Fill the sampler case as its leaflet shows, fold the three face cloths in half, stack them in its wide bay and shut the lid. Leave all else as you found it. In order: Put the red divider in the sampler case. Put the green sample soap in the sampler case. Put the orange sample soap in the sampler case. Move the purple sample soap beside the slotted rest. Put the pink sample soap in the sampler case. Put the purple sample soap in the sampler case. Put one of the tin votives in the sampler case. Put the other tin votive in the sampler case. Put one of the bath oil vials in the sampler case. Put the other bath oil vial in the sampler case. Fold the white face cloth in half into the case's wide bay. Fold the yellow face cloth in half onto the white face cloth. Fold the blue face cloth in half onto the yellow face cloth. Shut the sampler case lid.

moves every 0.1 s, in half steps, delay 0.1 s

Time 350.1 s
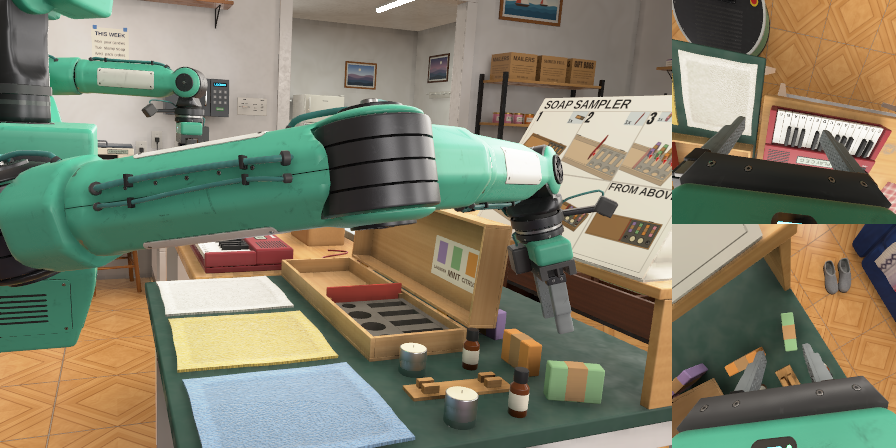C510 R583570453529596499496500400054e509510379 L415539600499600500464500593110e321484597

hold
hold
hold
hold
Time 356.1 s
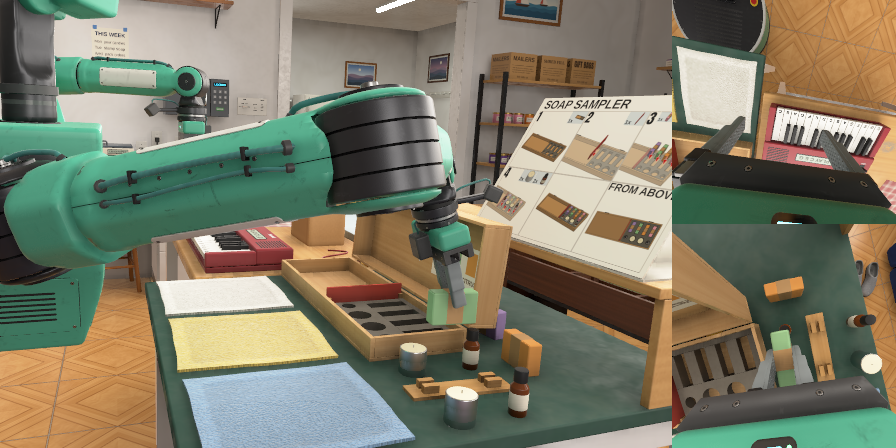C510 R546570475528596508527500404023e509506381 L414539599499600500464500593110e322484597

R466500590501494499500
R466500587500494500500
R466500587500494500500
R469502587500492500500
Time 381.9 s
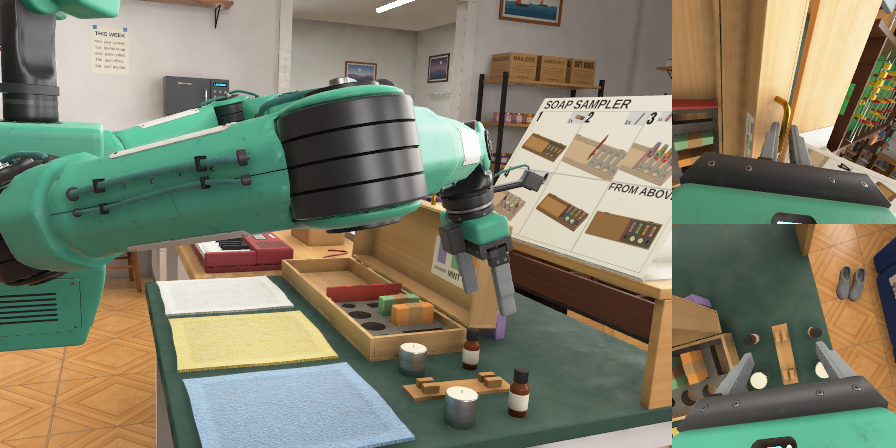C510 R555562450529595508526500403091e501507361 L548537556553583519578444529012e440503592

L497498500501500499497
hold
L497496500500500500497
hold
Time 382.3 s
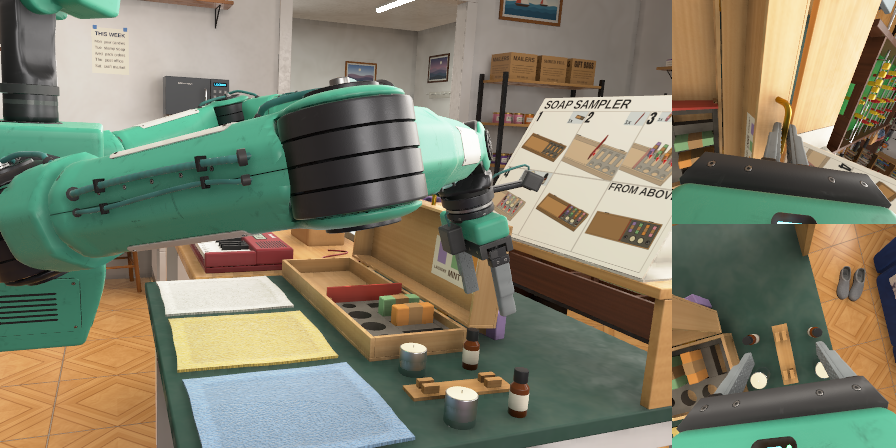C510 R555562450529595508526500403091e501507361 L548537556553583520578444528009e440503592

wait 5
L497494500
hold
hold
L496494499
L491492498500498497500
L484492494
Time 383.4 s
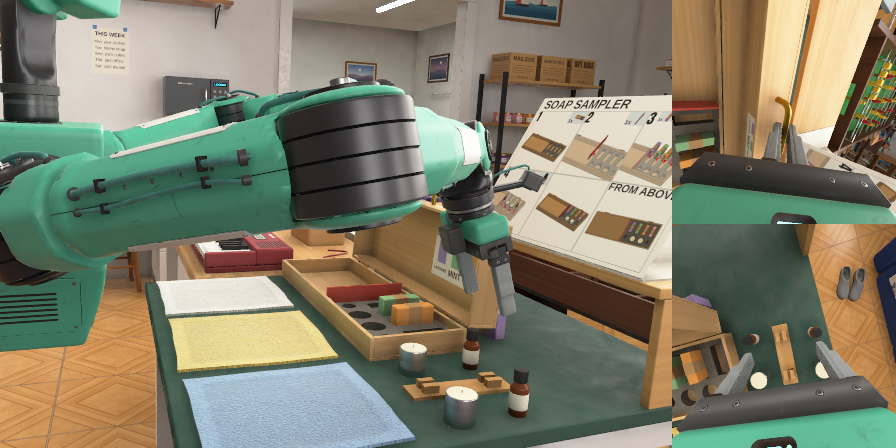C510 R555563450529595507526500403091e501507361 L548537556553582520577443528009e439502592

L478490494500500497500
L473490492501500496500
L470490489500498494500
L464490487500500494500e480490514
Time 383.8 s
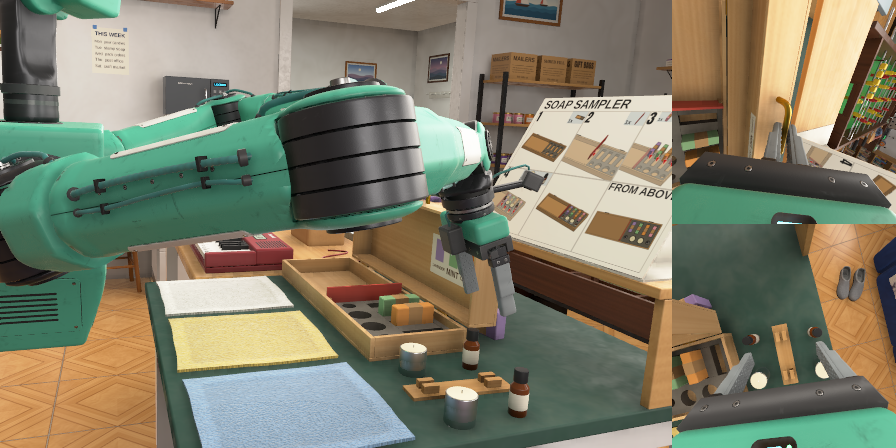C510 R555562450529595507526500403091e501507361 L542536554555581521576441528009e436502595

L458490484501500493500e480490514
L454492483501498493500
L454494483501500493500
L454498483501500493500
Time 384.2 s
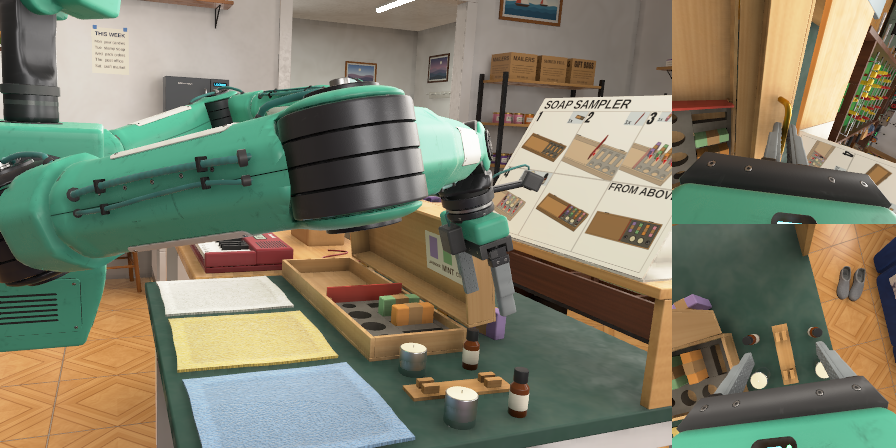C510 R555562450529595508526500403091e501507361 L533536550560577522572436527009e431500598

L452500482501500493500
L452502482502500494500
L454504483502500494500
L454508483500500494500e484496510
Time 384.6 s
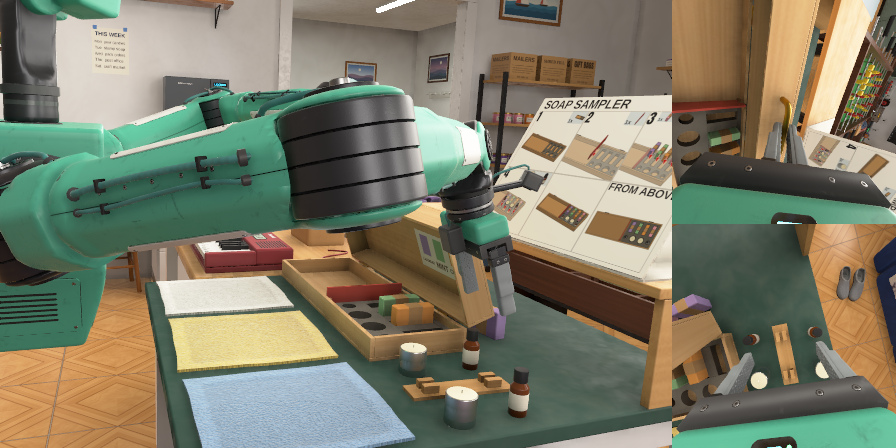C510 R555562450529595507526500403091e501507361 L525537547563574524570433525009e427500602

L455510482500500494500e485500511
L456512483502500494500e489504509
L456514483502500494500
L458518484502500494500
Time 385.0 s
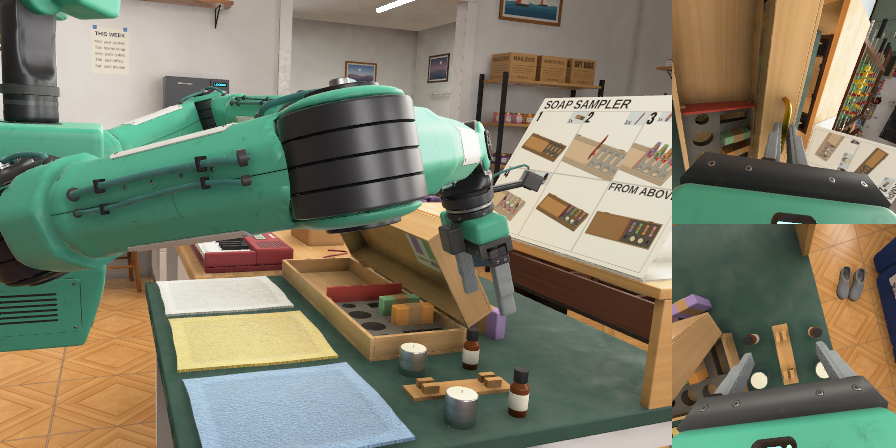C510 R555563450529595507526500403091e501507361 L515540544567570525566429524009e424500604

L458520484501500493500
L459522483500500494500
L461524484501500496500
L462526485502500494500
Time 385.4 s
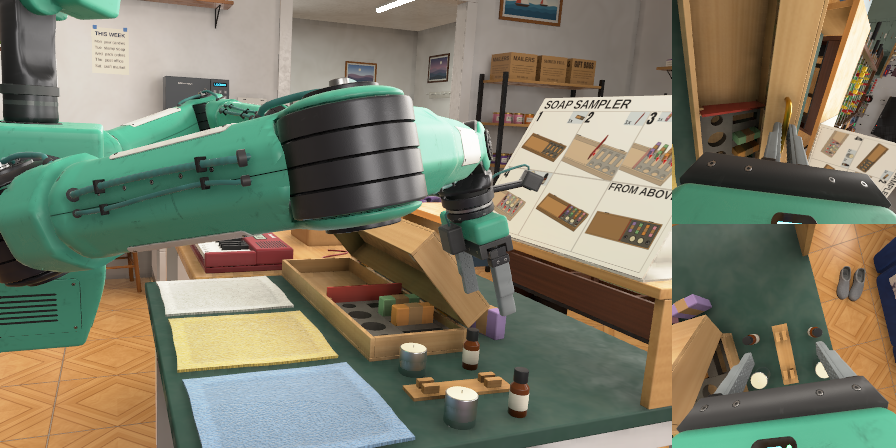C510 R555562450529595507526500403091e501507361 L508545541570567526563426524009e422502606

L465528485502500494500
L465532485502500494500
L465534485501502496500e504512501
L469536486501502496500
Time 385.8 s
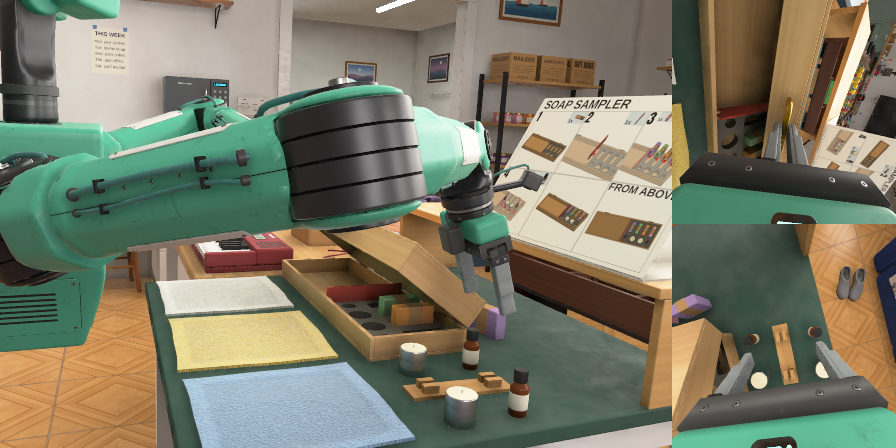C510 R555562450529595507526500403091e501507361 L501551538573563527559422522009e422505606

L471536488502500494500
L472540489502500494500
L475540489502500494500
L477542490502500494500
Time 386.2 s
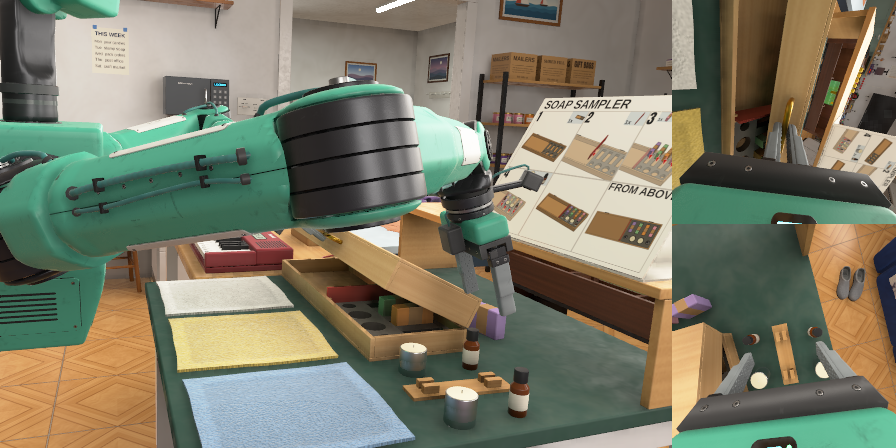C510 R555562450529595507526500403091e501507361 L495559536576558529554419521009e425509606

L478544489502502494500
L481542491502502494500
L484542491e514524496
L487538494503500497500e516522490
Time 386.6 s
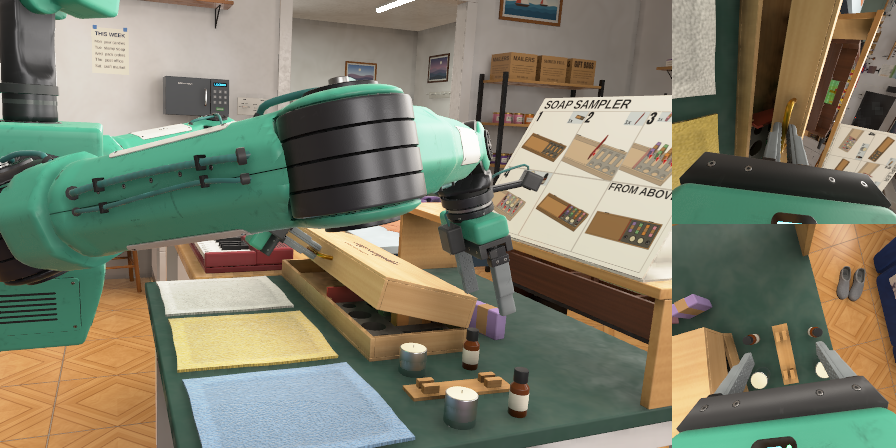C510 R555562450529595507526500403091e501507361 L491569534579554529551416520009e428515606

L490534494503500497500
L493528496503500497500
L496520496
L497516497501502499500
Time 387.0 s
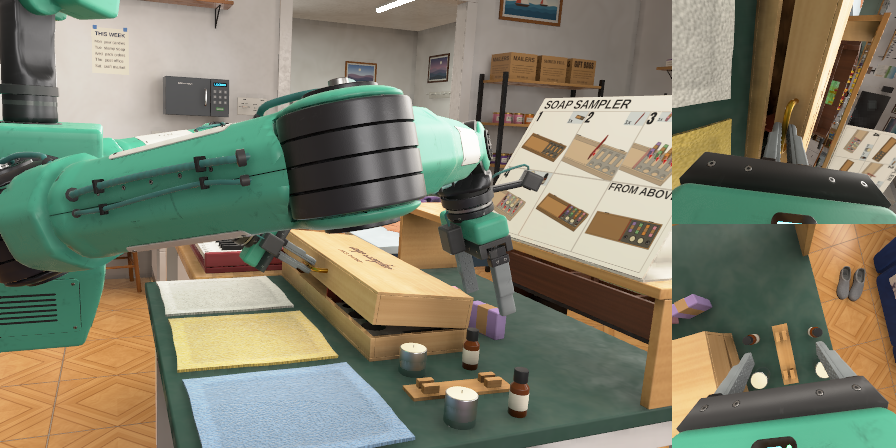C510 R555562450529595507526500403091e501507361 L490574534580552530549415519009e430519605

L497512497
hold
hold
hold
R501498511500498500500
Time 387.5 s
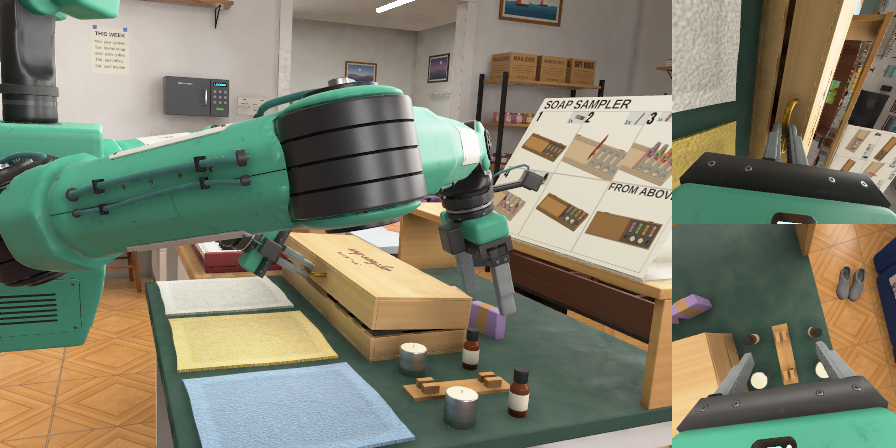C510 R555562450529595507526500403091e501507361 L489575534580552530548414518009e430521605

R505500528500494500500
R507500552500490500500
R513502570500488500500
R515502583500488500500
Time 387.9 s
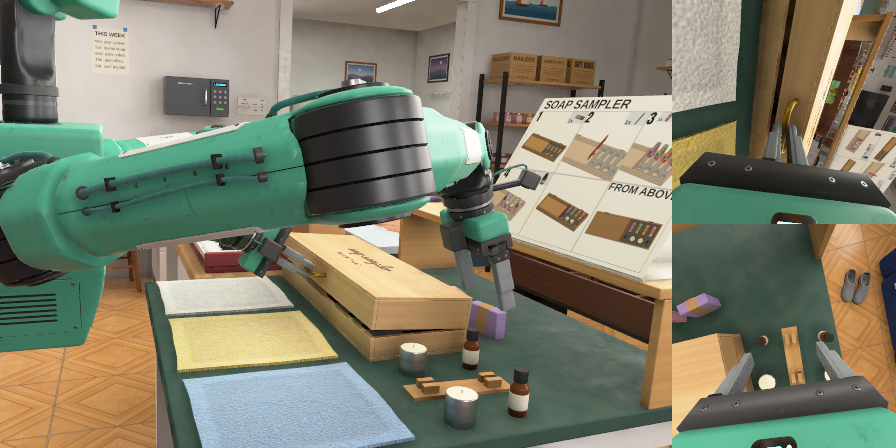C510 R557563460528596509532500405091e505507369 L489575534580552530548414518009e430521605

R515502588500486500500
R517502590501486499500e526498582
R517502590501486499497
R517502590501484499500
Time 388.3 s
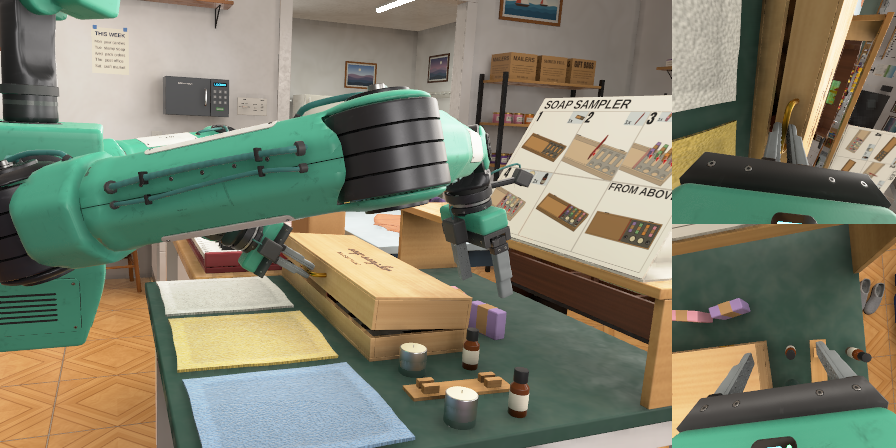C510 R561564482527596512543500410088e511506387 L489575534580552530548414518009e430521605

R518504588500484500500
R518506582500488500500
R517514574501490499500
R518526561
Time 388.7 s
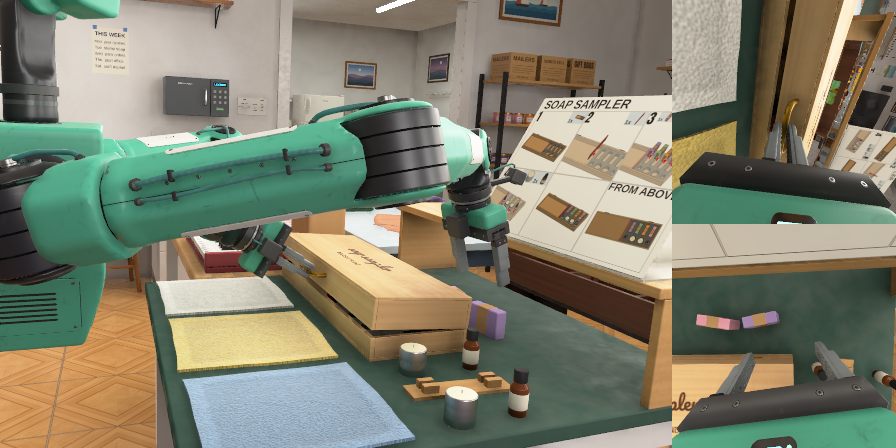C510 R565566498525596515550500413088e513509404 L489575534580552530548414518009e430521605

R519534548501498499500
R517538541
R516536536
R512526526
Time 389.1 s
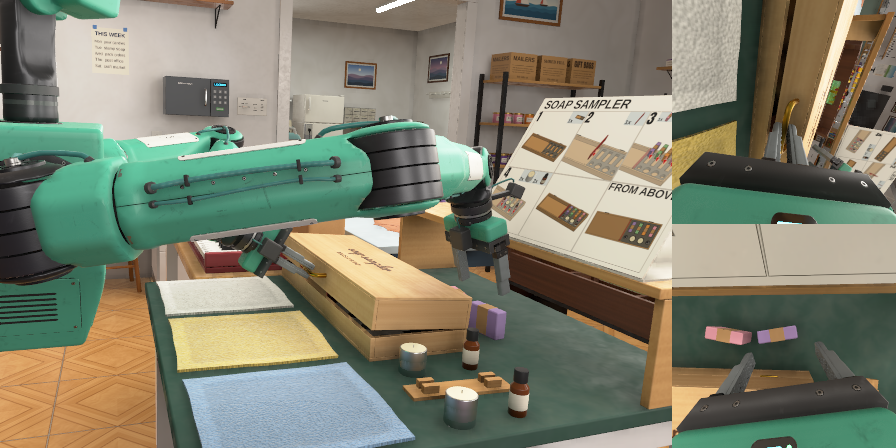C510 R569574508525596515551500414088e514514415 L489575534580552530549415518009e430521605

R507516517
R502506507
hold
hold
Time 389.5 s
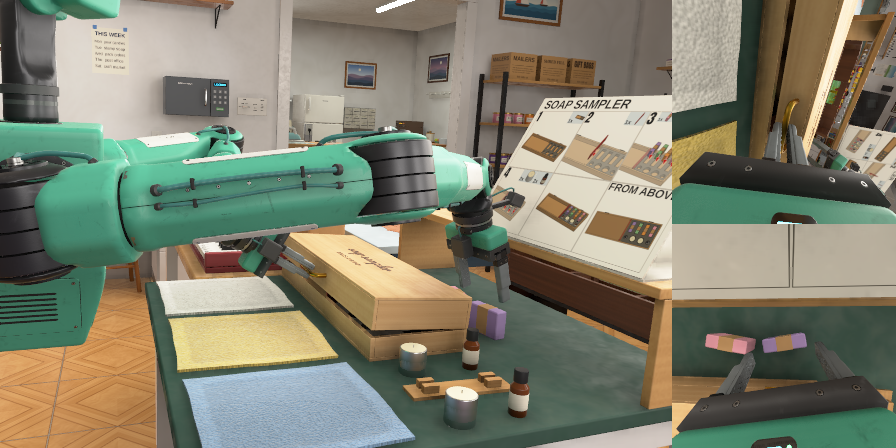C510 R570577510526595515551500414088e514516418 L489575534580552530549415518009e430521605

R501504499
R504514501500500500497
R507526504
R512534505
R509536505
